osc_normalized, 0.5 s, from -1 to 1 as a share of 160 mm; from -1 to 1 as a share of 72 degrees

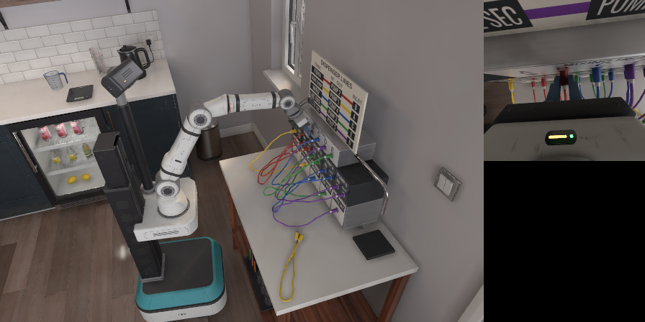R 744 48 1087, 51 7 -86, 15 -99 0, 15. Base. Camera 333 -1244 1997, 6 78 -63, 99 -12 -6

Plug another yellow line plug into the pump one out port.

[-0.031, -0.008, 0.050, 0.000, 0.000, 0.000, 0.50, 0.000, 0.000, 0.000]
